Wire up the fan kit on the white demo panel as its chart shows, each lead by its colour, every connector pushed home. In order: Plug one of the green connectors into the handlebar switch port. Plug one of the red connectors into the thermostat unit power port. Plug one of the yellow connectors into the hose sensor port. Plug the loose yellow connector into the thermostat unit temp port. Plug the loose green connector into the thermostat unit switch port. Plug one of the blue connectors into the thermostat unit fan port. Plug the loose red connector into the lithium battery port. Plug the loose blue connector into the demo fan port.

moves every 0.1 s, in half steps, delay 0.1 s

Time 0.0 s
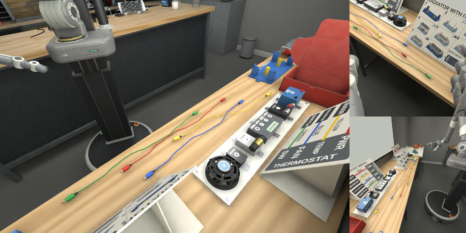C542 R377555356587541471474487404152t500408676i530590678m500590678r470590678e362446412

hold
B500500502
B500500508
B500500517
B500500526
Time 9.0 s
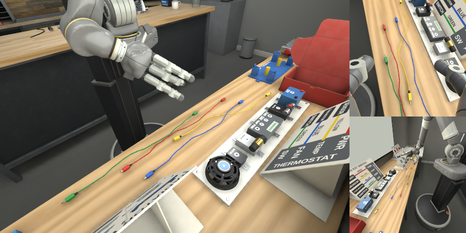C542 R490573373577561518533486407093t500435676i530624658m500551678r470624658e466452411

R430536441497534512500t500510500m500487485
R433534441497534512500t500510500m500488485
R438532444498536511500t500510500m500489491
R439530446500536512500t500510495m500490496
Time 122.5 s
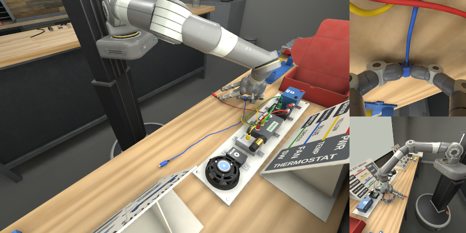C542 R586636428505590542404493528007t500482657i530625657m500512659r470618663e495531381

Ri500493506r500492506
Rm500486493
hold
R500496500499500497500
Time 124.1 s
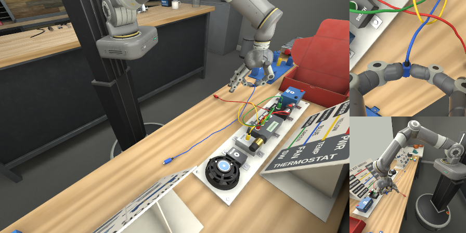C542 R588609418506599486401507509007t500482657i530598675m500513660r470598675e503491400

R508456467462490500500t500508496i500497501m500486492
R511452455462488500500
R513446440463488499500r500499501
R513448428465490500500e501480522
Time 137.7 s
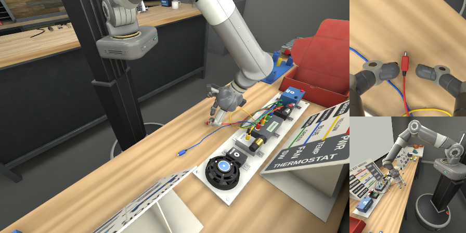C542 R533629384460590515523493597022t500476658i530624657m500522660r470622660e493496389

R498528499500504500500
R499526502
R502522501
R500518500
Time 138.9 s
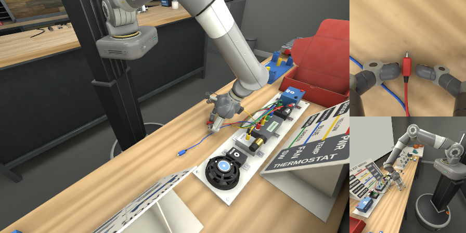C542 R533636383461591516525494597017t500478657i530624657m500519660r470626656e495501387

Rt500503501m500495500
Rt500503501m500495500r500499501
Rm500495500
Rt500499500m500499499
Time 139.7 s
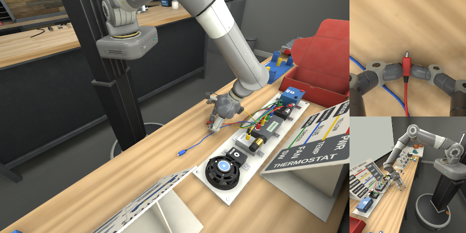C542 R534636384461591516524493597008t500481656i530621661m500512659r470623659e495501387

Rt500508497i500492506m500488494
Ri500492506
Ri500492505r500490508
Ri500492505m500487494r500490508
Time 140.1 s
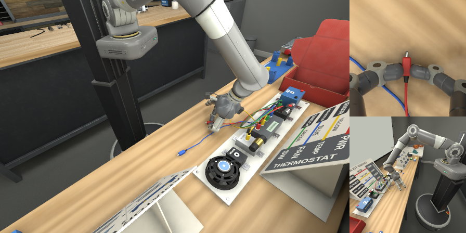C542 R534636384461591517524492597007t500482657i530611668m500513659r470621660e494501387

R500500500i500492505r500490508
R501486503498500499500i500492505
R503470507497500498500i500492505m500487493r500490508
R511452521495500490500i500494503r500492505
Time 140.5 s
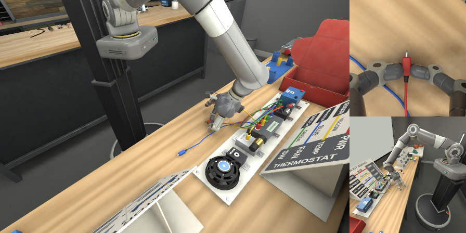C542 R534633384463591517524492597007t500482657i530601674m500512660r470612667e493498387

R521440539494500480500t500505498m500491496r500495503
R531438549493500473500t500504498i500498501m500493496r500496502
R540444557492500467500t500503499i500497501m500495498r500494504
R547454561493500465500m500495497r500494504
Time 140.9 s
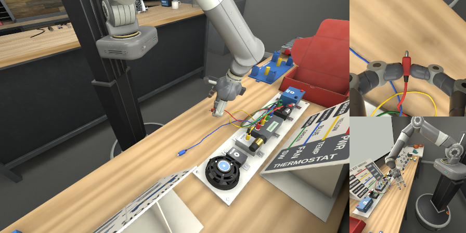C542 R541620394482598511523494597008t500482657i530597676m500513660r470606671e486481392

R549460562493502465500t500504498m500493496e469444523
R551462562494502464500t500505497m500491495r500499500
R554464561494500464500t500506497m500490494r500502499
R561468561492500463500t500507497m500489494r500502499
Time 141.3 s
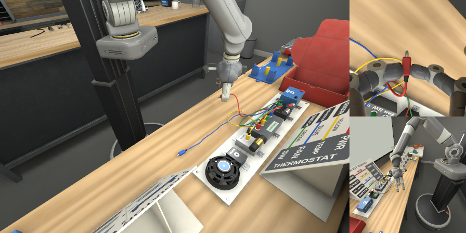C542 R554611408509600505522494597008t500482657i530595676m500513660r470602674e482469400

R565470558491500464500t500507496m500487493r500499500
R561474549494500468500t500508496r500501499
R558478540495500474500m500486493r500501499
R553480532496500476500r500498501e528478569
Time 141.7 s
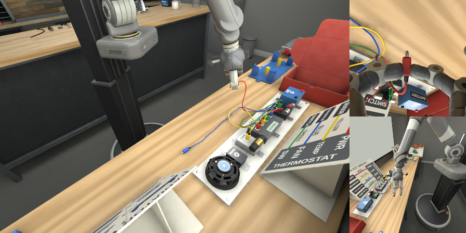C542 R568606419532595499521494598007t500482657i530595676m500513659r470603673e487461414

R544484524495500481500e526482565
R533488518497500486500e526486565
R531490514497500489500
R532490513496500488500
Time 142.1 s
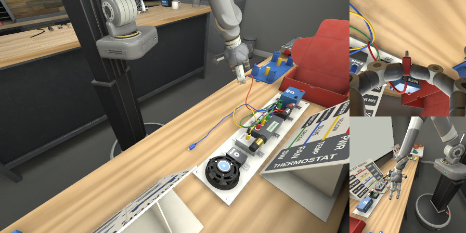C542 R577603424543590497520494598007t500482657i530595676m500513660r470600674e493458428

R531490514496500488500
R536488515496500488500
R547486512495500485500e527506575
R553486513496500484500e527510568
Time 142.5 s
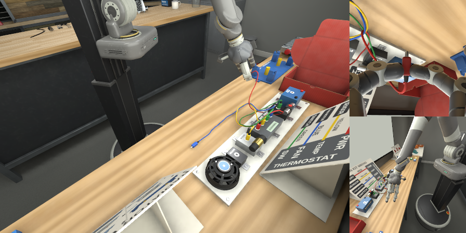C542 R585600427551586495520494598007t500482657i530595676m500512660r470600674e499458446

R557486514495502481500e526514565
R573484512494502475500
R589486508492502471500
R600490498491502469500
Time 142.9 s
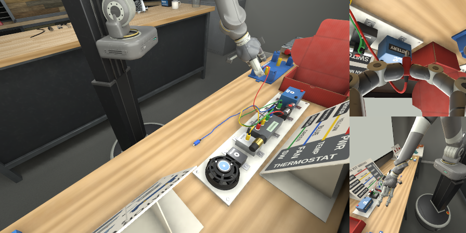C542 R602597429565575491520495598007t500482657i530595676m500512660r470600674e507463460

R601494484490504466500
R594502466490504463500
R587512453490504463500
R574522447489506468500
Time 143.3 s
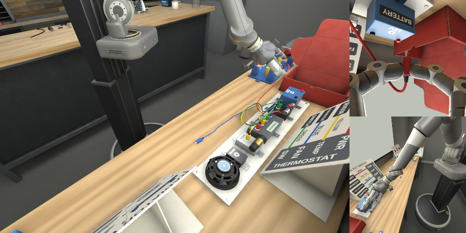C542 R624596422582556484522496598007t500482657i530595676m500512660r470600674e519479468

R556528450492506471500
R535530463494504480500
R519532472496502488500
R508524486
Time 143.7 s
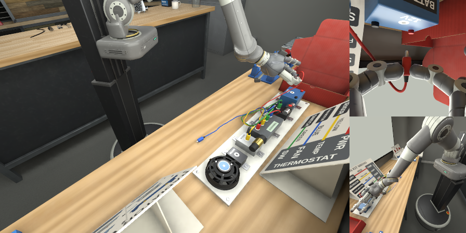C542 R633602414588542479524497597007t500482657i530595676m500512660r470600674e527494467

Ri500499500r500498500
R498500499t500505498m500491495r500498501
Rt500504499m500493497r500498501
Rr500496501
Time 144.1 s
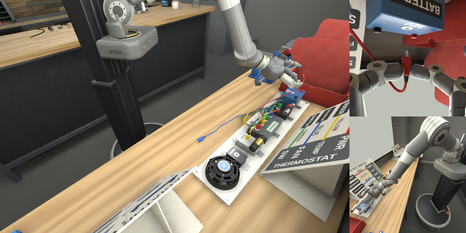C542 R633603413589541479524498597007t500482657i530594676m500513660r470598675e528496467

Rr500498501
Rr500498500
hold
hold
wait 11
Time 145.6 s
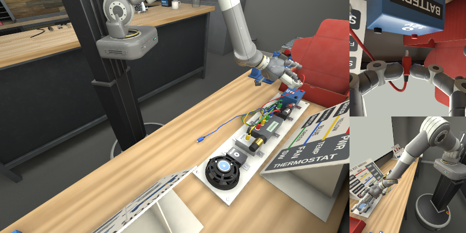C542 R633603413589541479524498597008t500482658i530594676m500513660r470595676e528496467

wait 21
R500512500498500499500t500505498i500502499m500491496
R500522500496500500500t500508496m500488493r500501500
R500528500495500501500m500487493
R502524501495500501500r500500501
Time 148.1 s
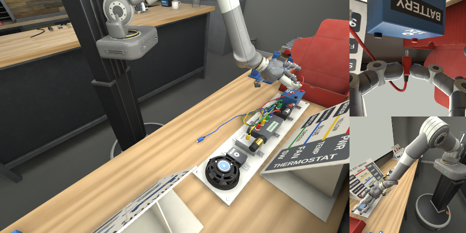C542 R633607413589541478524500597007t500482658i530595676m500513660r470596676e529500468

R499520502i500500501
R500514500
R500512500
R500510500
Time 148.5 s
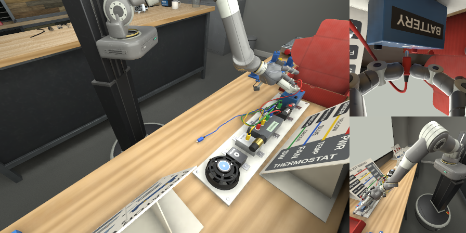C542 R634611413588541478524501597007t500482658i530596676m500513660r470596676e530503469

R500510500
R500508500
R500508500t500509495m500485491r500500499
Rt500511495m500482490
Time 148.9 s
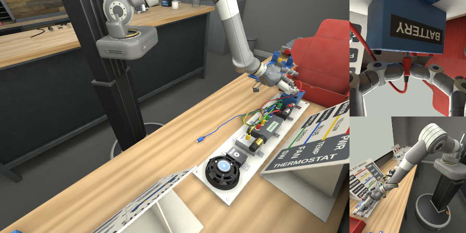C542 R634612413588541478524501597007t500482657i530595677m500513660r470595677e530504469

Rt500512494m500480488
Rt500514493m500478486
R501506498t500516491m500475483
R501510498r500499501
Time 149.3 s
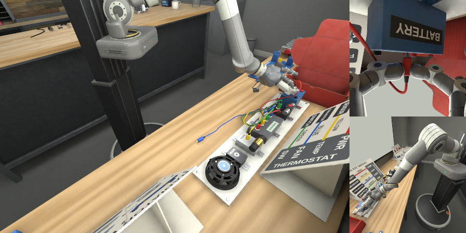C542 R634612413588541478524502597006t500483657i530595677m500513660r470595676e530504469

R500514500
R500518500
R500520500
R500524500
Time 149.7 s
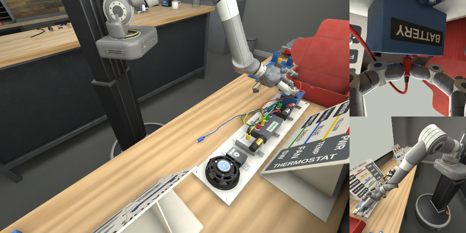C542 R634613413589540478524502597006t500483657i530595677m500513659r470594677e531505469

R500526500
R502522501
hold
hold
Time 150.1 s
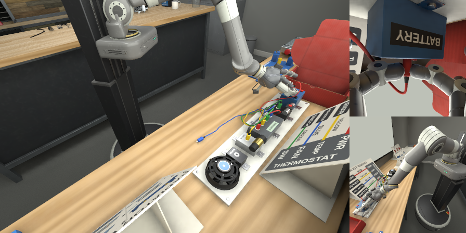C542 R634614413589540478524502597006t500483657i530595677m500513659r470594677e531506468

R500514500
R500508500
R500500500
R500496500
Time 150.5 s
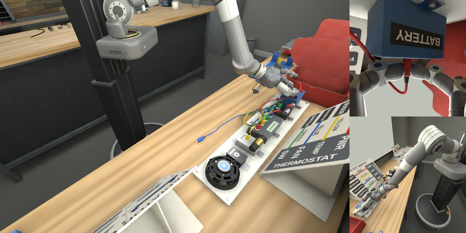C542 R634614413588541478524501597006t500483657i530595677m500513659r470594677e531505468

R500496500
Rt500512493i500499500m500479487r500499500
Rt500509495i500498500m500484491r500497501
Rt500511494i500499500m500481489r500499500
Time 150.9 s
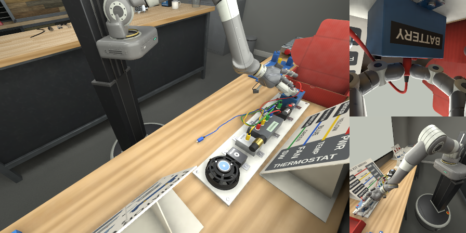C542 R634614413588541478524501597006t500483657i530594677m500513660r470593677e531505468

Rt500509496m500485492
Rt500503499m500494498
R499500502t500499500m500501500r500501500
Rt500498499m500502499
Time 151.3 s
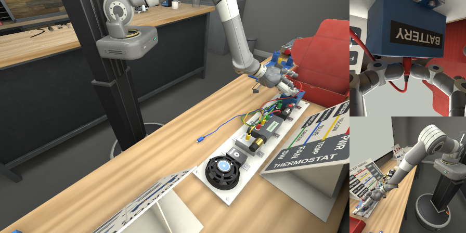C542 R634614413588541478524501597008t500482658i530594677m500514661r470593677e531505469

R500500500t500497499m500503499
Rt500496499m500503499
Rt500494501i500514493m500507500r500515492
Rt500496500i500517491m500506500r500520488
Rt500498501i500521487r500521487
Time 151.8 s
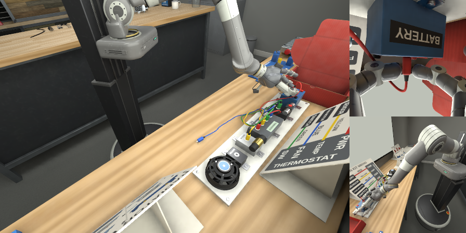C542 R634613413588541478524501597019t500477657i530600674m500519660r470600674e531505469

R498498499i500516489r500516489
R496484500i500514489r500510493
R491464499i500509493r500508494
R485442498i500506495r500506496
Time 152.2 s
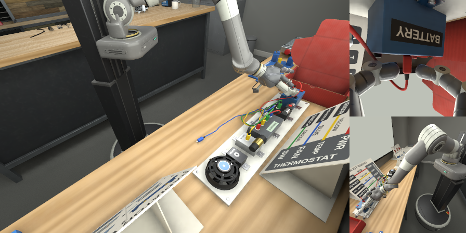C542 R633611413588541478524501597023t500476658i530620660m500522660r470620661e529501469

R480426497
R475412499
R471402498499498502500
R467396496r500501499
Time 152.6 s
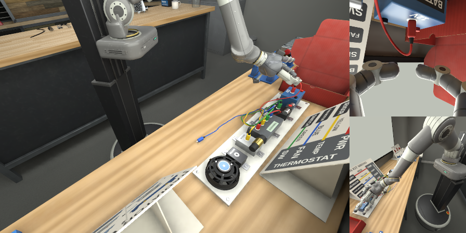C542 R628594413588541478524502597023t500476658i530624657m500522660r470624658e522484470

R463398496501498503500
R459402498502496504500
R455402496501494505500
R445406494502494508500
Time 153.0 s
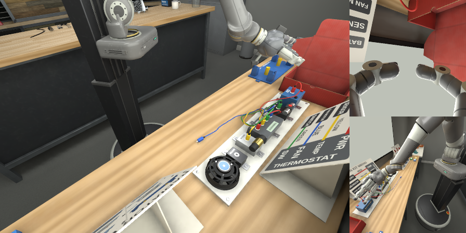C542 R619571413588543480521502598023t500476658i530624657m500522660r470623658e507464467

R438414495503492511500
R429432494503488514500
R423450493503486518500
R422474490502486520500
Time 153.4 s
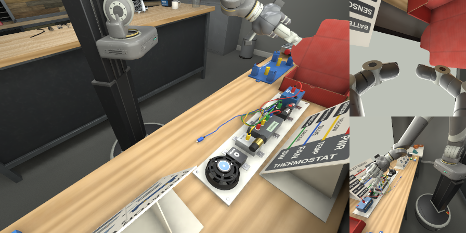C542 R604554412585551487514502599023t500476658i530625657m500522660r470623658e486447459

R426496490503488523500
R430508488504488524500
R430516483503488525500e468486487
R430526481501490529500e488494504
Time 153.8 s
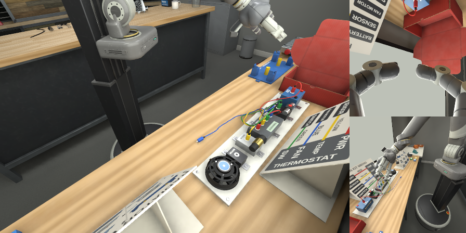C542 R588553410577564496504502600023t500476658i530625657m500522660r470623658e474441454

R431532479502490532500e499498509
R427540474502490534500e509504505
R422546466500492538500
R424548463499492539500
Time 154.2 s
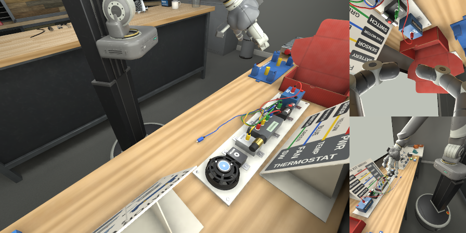C542 R571561405560580502496500600023t500476658i530625657m500522660r470623658e475442455

R429548463501492540500
R432552461501492540500
R433554459499492539500
R436556459498492538500
